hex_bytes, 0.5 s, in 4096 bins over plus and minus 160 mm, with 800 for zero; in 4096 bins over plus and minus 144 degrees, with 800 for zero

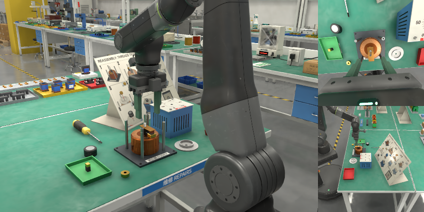R -32 324 890, 0 100 0, 77 0 64, 61. Base. Camera 469, 0 32 95, 100 -1 0

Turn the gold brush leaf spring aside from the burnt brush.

8027FF9EB800800800B12800800800
